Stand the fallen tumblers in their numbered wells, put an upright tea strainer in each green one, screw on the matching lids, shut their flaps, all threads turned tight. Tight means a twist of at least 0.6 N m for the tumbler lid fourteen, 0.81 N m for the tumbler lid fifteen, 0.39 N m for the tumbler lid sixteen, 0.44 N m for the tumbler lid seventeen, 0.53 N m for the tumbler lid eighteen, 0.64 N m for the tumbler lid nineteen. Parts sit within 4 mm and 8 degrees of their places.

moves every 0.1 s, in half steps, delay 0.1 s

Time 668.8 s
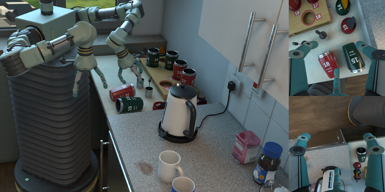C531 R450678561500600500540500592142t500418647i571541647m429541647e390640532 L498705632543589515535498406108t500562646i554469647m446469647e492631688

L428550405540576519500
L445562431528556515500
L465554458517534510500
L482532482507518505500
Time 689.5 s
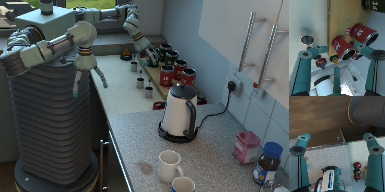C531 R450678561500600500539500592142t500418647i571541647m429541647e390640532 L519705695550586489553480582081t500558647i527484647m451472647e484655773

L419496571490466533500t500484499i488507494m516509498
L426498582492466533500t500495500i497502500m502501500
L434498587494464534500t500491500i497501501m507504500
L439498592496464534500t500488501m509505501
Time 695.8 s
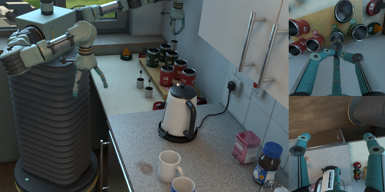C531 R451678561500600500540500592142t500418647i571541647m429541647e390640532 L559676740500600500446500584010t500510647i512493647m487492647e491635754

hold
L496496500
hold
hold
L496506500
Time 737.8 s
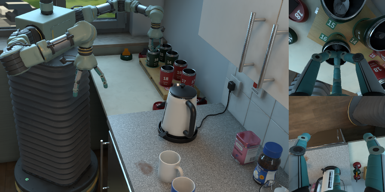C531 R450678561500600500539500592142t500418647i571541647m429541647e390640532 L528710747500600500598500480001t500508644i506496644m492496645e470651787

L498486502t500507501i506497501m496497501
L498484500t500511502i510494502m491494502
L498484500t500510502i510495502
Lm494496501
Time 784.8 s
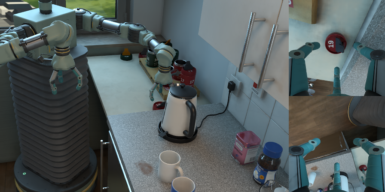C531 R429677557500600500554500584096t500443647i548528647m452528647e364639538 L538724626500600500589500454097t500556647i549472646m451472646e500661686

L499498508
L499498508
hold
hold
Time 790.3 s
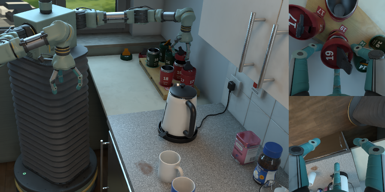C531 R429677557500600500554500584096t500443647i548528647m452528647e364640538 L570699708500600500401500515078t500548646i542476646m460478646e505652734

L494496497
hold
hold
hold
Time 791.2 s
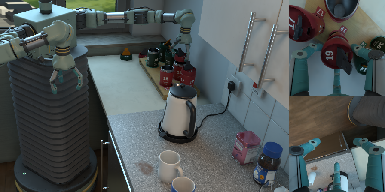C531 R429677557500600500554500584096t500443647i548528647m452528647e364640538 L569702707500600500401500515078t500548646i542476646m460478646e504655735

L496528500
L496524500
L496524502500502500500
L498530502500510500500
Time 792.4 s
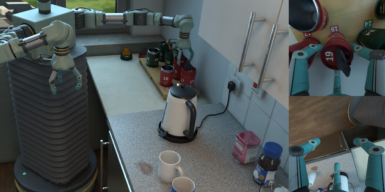C531 R428677557500600500554500584096t500443647i548528647m452528647e365640538 L568707707501600503454498589078t500547645i540475647m459478645e505655733

L500530500494634503500
L500530500496636504500
L498532500495636506500
L496532500495634507500
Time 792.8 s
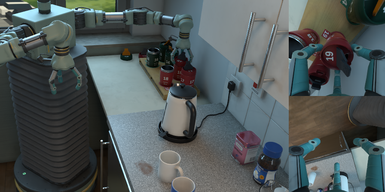C531 R428677557500600500554500584096t500443647i548528647m452528647e365640538 L569707706503600503533497594078t500548645i541475647m459478645e504653735

L494532499495634507500
L492534499497634508500t500471494i463523485m538520486
L490536501499634508500
L490536501501634510500
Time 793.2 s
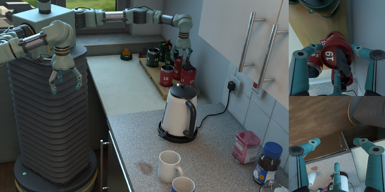C531 R428677557500600500554500584096t500443647i548528647m452528647e365640538 L569707706504600500591496541078t500548645i541476647m460479645e504652737

L492538503503634510500
L491538505503634508500
L493540507505634509500
L493542507505634509500
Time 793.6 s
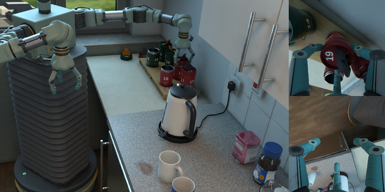C531 R428677557500600500554500584096t500443647i548528647m452528647e365640538 L568708706504600499593496463078t500548645i541476646m460478645e504651738

L496530504503634506500
L496530504502630504500
L496530504500622502500
L496530504500598502500
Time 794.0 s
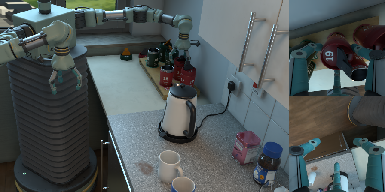C531 R428677557500600500554500584096t500443647i548528647m452528647e365640538 L568709706501600500538500407078t500548645i542477645m461478645e504650736

L496528504500570502500
L496520504500538504500
L496510504500518504500t500477495i470517492m528516492
L496502502t500492499i489506499m510506499
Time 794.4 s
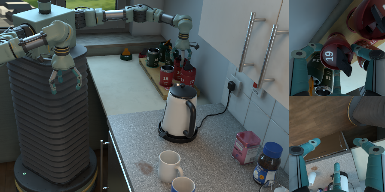C531 R428677557500600500554500584096t500443647i548528647m452528647e365640538 L568709706501600500499500400078t500548646i542476645m461478645e504649736

L494496501t500501500i500500501m500500501
L494496503t500502500i502500500m499499500
Lt500503500i503499500m498499500
Lt500504500i503499500m498498500
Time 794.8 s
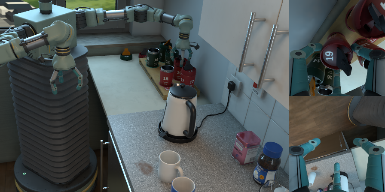C531 R429677557500600500554500584096t500443647i548528647m452528647e364640538 L568709706500600500497500400083t500550646i544475646m458477645e504648737

Lt500508501i506496501m492495501
Lt500506501i504497501
Lt500503501
hold
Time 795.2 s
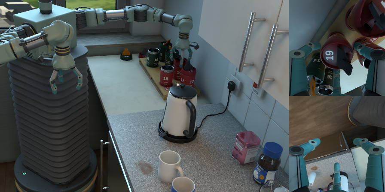C531 R429677557500600500554500584096t500443647i548528647m452528647e364639538 L568709707500600500497500400097t500558647i549472646m452473646e504648737

hold
L498498502
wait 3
R517474492500490498500i501500500m499500500 L494486499
R540454481501476494500 L494472499t500495500i496502500m504502500
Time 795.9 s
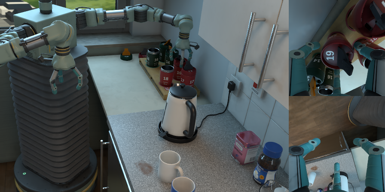C531 R429676557500600500553500585096t500443647i548528647m452528647e365639538 L568708707500600500497500400098t500557647i549472646m451472646e504648737

R579454465499450490500 L492446499t500494500i495502500m505502500
R602480455498428486500 L488426499i495502500m505502500
R606516452494404481500 L485408492i495503500m505502500
R592544456491390475500 L480398484t500498500i496503500m505503500
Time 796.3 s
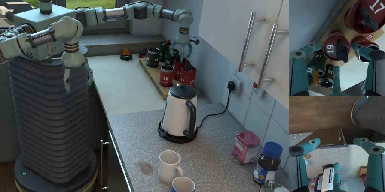C531 R446672550507600501515498599097t500443647i549528647m451528647e375634541 L567697706500600500497500400087t500552647i544474646m456474646e503642737

R560578469489390475500 L468390462t500496500i496503500
R533596480487404476500 L453390440t500496500i496503500m504503500
R511590491490430483500 L434418410t500495500i496502500m504503500
R504566496491454487500 L420454388t500495500i496502500m504503500e499478470
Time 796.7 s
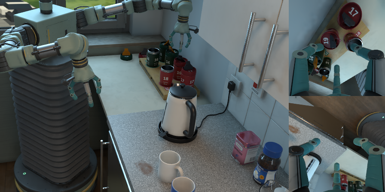C531 R455687545519598503456506590097t500443647i549528647m451528647e375644539 L560679697500600500497500400076t500547647i540477646m460477646e501631735

R502534500495476493500 L412484371t500495500i496502500m504502500e507498460
L413496367t500495500i496502500m504502500
R500502502 L411500367t500495500i496502500m504502500
L409498367t500495500i496502500m504502500
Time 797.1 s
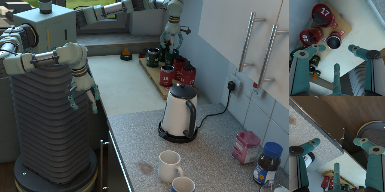C531 R456692545522598503447510584097t500443647i549528647m451528647e374647538 L545677673500600500497500400065t500541647i535480646m465480646e502630728

L407496366t500495500i496502500m504502500
L409498367t500494500i496502500m504502500
L411500367t500494500i496502500m504502500
L414506371t500494500i496503500m504502500
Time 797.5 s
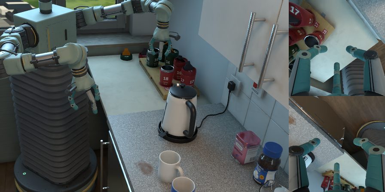C531 R456692545522598503447510584097t500443647i549528647m451528647e373647538 L529677649500600500497500400054t500534647i531482646m469482646e502630713

R498498502 L426524391t500494500i496503500m504502500
L441540415t500494500i496502500m504502500e497536425
L465534452t500494500i496502500m504502500
L484518482t500494500i496502500m504502500
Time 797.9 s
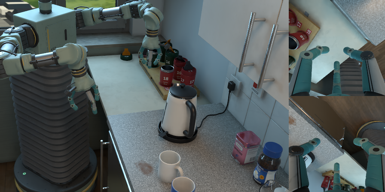C531 R456692544522598503447509585097t500443647i549528647m451528647e373647538 L517683631500600500497500400042t500527647i526485646m474485646e501634700

Lt500494500i496502500m504502500
Lt500494500i496502500m504503500
Lt500494500i496502500m504503500
Lt500494500i496502500m504503500
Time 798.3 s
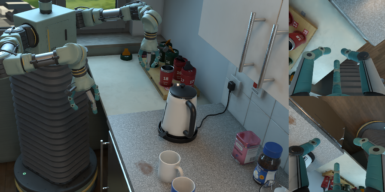C531 R456692545522598503447510584097t500443647i549528647m451528647e373647538 L517683631500600500497500400030t500519647i522487646m478487646e501634699

Lt500494500i496503500m504502500
Lt500494500i496503500m504502500
R502496504 L500498504t500494500i496503500m504502500
Lt500494500i496502500m504502500
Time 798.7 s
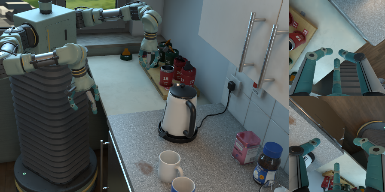C531 R456692545522598503447509585097t500443647i549528647m451528647e373647538 L517684631500600500497500400018t500512647i517490647m483490647e501634699

Lt500494500i496502500m504502500
L500498504t500494500i496502500m504502500
Li496502500m504503500
Li496502500m504503500
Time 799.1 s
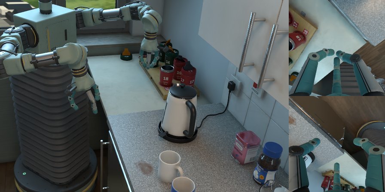C531 R456692545522598503447509585097t500443647i549528647m451528647e374647538 L517684631500600500497500400007t500505647i513493647m487492647e501634699

Li495503500m504503500 B500500502
Li495503500m505502500 B500500508
Li495503500m505503500 B501500517
Li494503499m505503499 B501500526
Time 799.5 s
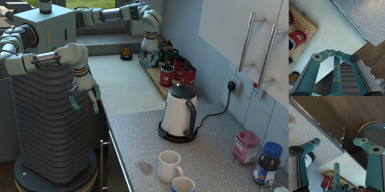C531 R459692546522597503446509583097t500443647i549528647m451528647e377647538 L518683634500600500500500400001t500505648i509495648m491495648e500634702

Lt500498499i497502499m503501499 B502500535
Lt500495497i494504496m506503496 B502501543
B503501551
B503501558
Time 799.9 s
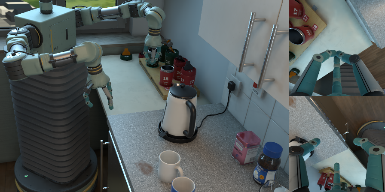C531 R475692557521598506436509576097t500443647i549528647m451528647e395647539 L524684651500600500512500401000t500505647i508496647m492495647e498634717

B503500565
B503500570
Li495503497 B504501575
Lt500496498 B504501579
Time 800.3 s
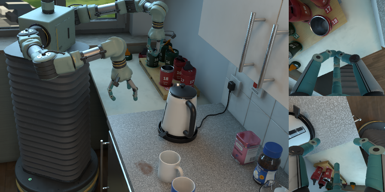C531 R499692578520598510422509562097t500443647i549528647m451528647e423647545 L528683680500600500531500405000t500505647i508495647m492495647e489634739

B504501583
Lt500497498 B504501585
Li495502498 B505501586
Lm504502498 B505501586
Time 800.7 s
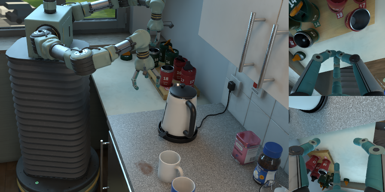C531 R521692611517598514409509541097t500443647i549528647m451528647e456647560 L525684717500600500553500415000t500505647i508495647m492495647e473634764

B504500585
Li496502497 B504501583
B504501580
Lt500497498 B504501576
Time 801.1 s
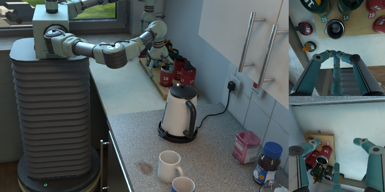C531 R535692647513598518402509518097t500443647i549528647m451528647e484647581 L513683750500600500572500431000t500505647i508495647m492495647e451634784

B503500571
B503500566
R496498500502500500500 B503501560
B503501553
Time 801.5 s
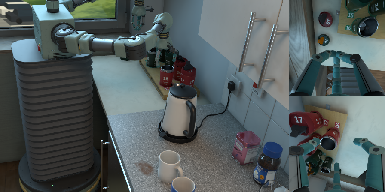C531 R540692677509598520400509499097t500443647i549528647m451528647e502647604 L498684775500600500584500446000t500505646i508495646m492495647e431634796

B502500544
B502500536
B502500528
B501500519
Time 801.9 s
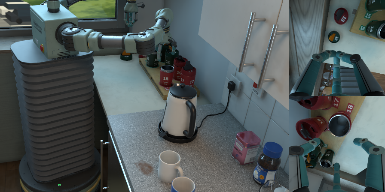C531 R539692695506597522401509488097t500443647i549528647m451528647e511647618 L487684787500600500590500456000t500505646i508495646m492495647e418634801

B500500510
hold
Li496502498m504501498
hold
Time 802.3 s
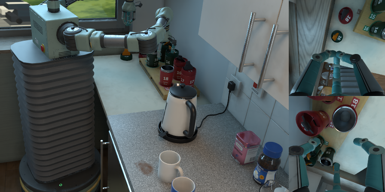C531 R539692698506597522401509486097t500443647i549528647m451528647e512647620 L485684789500600500590500457000t500505646i508495646m492495647e416634802

Lt500498498
hold
hold
hold
R526478505498500500500 L508502485498504496500
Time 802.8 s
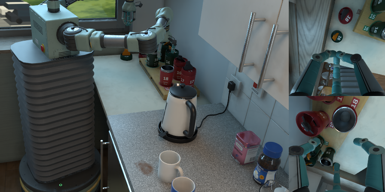C531 R539692698506597522401509486097t500443647i549528647m451528647e512647620 L485684789500600500590500457000t500506646i508495646m493495646e416634802

R557462511494502501500 L522506468497508492500
R587462518492502503500 L538512446495514487500
R596480521490502503500 L550518433494518485500
R600498522488502503500 L561520421494522479500
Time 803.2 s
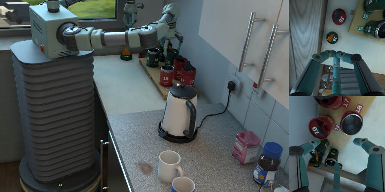C531 R552687700504598518401506487097t500443647i549528647m451528647e513642631 L492686781506600497587493451000t500506646i508495646m493495646e420637799

R594516519490502501500 L574524402493528473500
R581530515492502499500 L583526387494532465500t500497499
R549528510 L589530377492536461500
L593532374495538459500e558570450
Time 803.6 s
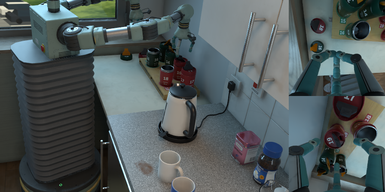C531 R568691704503599512401505487097t500443647i549528647m451528647e513642649 L507691762523597491573476436000t500506646i508495646m493495646e428645793

R500502500498500498500 L593532374497538457500
R494498497 L593532374499536458500
L593532376501536456500
L595534378503534456500
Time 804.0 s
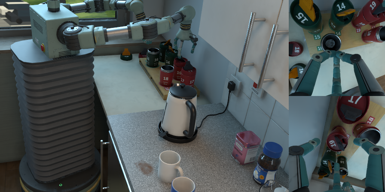C531 R569692703504599512401505487097t500443647i549528647m451528647e513642650 L525697739544588482548460422000t500505646i508495646m493495646e438657783

L592538382505534454500
L589546389507532453500
L579570410510530451500
L566592431510528451500e509614437
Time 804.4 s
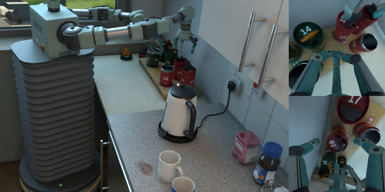C531 R569692703504599512401505487097t500443647i549528647m451528647e513642650 L543705718562574474519454413000t500505646i508495646m493495646e445669769

L551614458511524455500
L537618476511520461500
L525596491509514471500
L512566497506508481500
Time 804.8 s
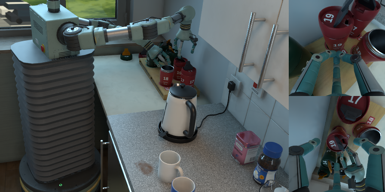C531 R569692704504599512401505487097t500443647i549528647m451528647e513642650 L551725712574559469496457410000t500505646i508495646m493495646e444688761

L504530498503504488500
hold
hold
hold
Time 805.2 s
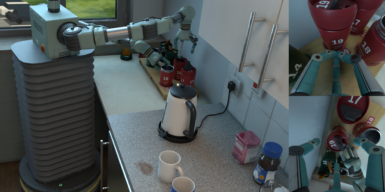C531 R569692703504599512401505487097t500443647i549528647m451528647e513642650 L553729711576556468492459409000t500505646i508495646m493495646e443692759

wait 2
R492496501
L494494503
hold
Lm503501498
hold
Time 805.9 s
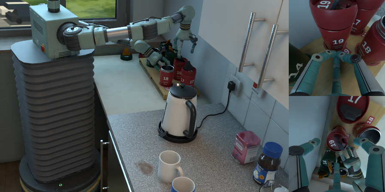C531 R568692704504599512401505487097t500443647i549528647m451528647e513642650 L552729712576556468492459409000t500505646i508495646m493495646e443692760

R494498499
hold
R494502501
R496510502
R495524506
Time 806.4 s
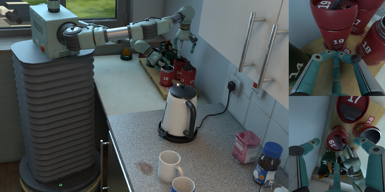C531 R568692704504599512401505487097t500443647i549528647m451528647e513642650 L552729712576556468492459409000t500505646i508495646m492495646e443692760

R497536508
R497544510
R497546508i499500500m501500500
R497546508t500505500i496498500m504498500
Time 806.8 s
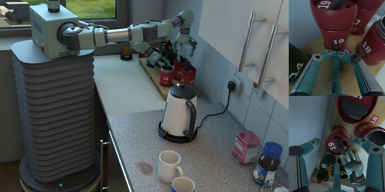C531 R569700705504599511401505487097t500443647i549528647m451528647e514647651 L552729712576556468492459409000t500505646i508495646m492495646e443692760

R497542508 Lm504502498
R497534506i496498500m504498500 L496496500
R498522504i496498500m504498500 L498496498t500498498
R496510502t500502500i496498500m504498500 L504496496
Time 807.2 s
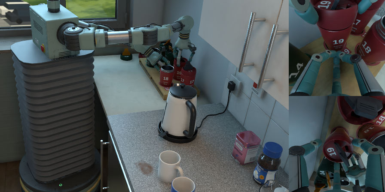C531 R569707706504599511401505487088t500448647i545526647m455526647e514651652 L553729712576556468492459409000t500505646i508495646m492495646e443692760

R496502502t500504500i500499500m504497500 L513496491i496501498
R496500500t500504500i501500500m504497500 L521496488t500498499
R496502500t500505500m500500499 L526496485
R498504500t500505500m499501500 L523496489
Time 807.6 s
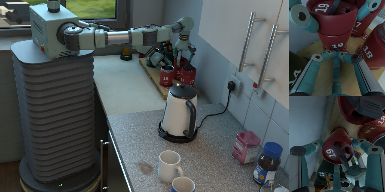C531 R569708706504599512401505487083t500452647i545526647m458524647e514651652 L557729710576556468492459409000t500506646i507495646m492495646e445690754

R496506500t500501500i498499500m502499500 L517496490
Rt500514497i482490497m518490497 L513496491t500493497i492507495m511506494
R496506500500500502500t500527493i468482491m532482490 Lt500483490i480515484m523514482
Rt500535490i462479486m537479485 Lt500475483i471521472m533520470
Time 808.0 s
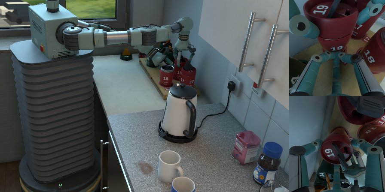C531 R569708706505599512401506487079t500450647i542524646m461523646e514652653 L558729709576556468493458409000t500503644i504492645m493494646e447688750

Ri464479487
Li472522473
Rm536478485 L510498497
R496510500500502502500
R496514502500506502500 L513498495t500477484i472523473
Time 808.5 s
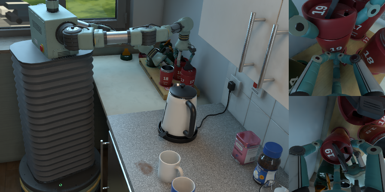C531 R569708706505599512401506488078t500452646i541524646m461523646e514652653 L558728709576556468492458409000t500501643i503492644m493495646e447688750

R496520502500514502500 L513498493
R496524502500520504500 L511496489
R498528502500528504500 L512494487
R498528502500536504500 L512492483
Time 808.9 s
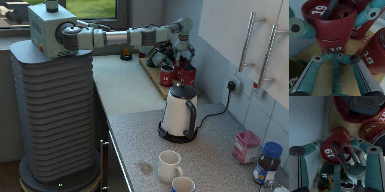C531 R569709707506599512400506499078t500451646i542523646m462523646e514653653 L558728709576557468493459409000t500500643i502490644m493494646e447688749

R498530502500542504500 L512492481m533521470
R498530502500546504500 L512492479
R498530502500546504500 L512494479t500479485
R498528502500546502500 L512494479
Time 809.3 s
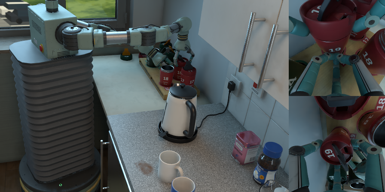C531 R569709707509599509403506525078t500451646i542523646m462523646e514653653 L558728708576557469494459409000t500498642i501489644m492493646e447688748

R498530500502546502500 L514496480
R498530500502546502500 L515496478
R498530500502544502500
R500530500502544504500 L515496478t500481486
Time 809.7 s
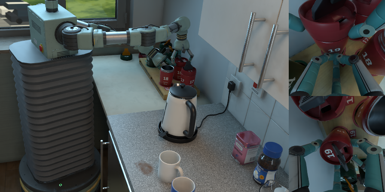C531 R569709707512599507414507551078t500450646i542522645m462523646e514653653 L558728708576557469494459409001t500497642i501487644m492493646e448688748

R500530500502546504500 L513496477
R500532500502546504500
R500532500502542502500 L513496475
R498532500502536502500
